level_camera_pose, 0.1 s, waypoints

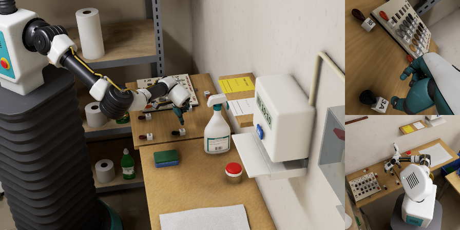R -23 1214 1670, 16 98 6, -19 -3 98, 22, tips 15 21 125, 15 73 125, 6 43 74, -10 40 66, -22 39 59. Base. Camera 2092, -3 58 81, 100 5 0
R494803667516598506481497598022t500500500i500500500m500500500r500500500l500500500 B500500500

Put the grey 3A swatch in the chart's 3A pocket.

R495804660516599506481497598023m500500499r500500499l501500499 B500499500
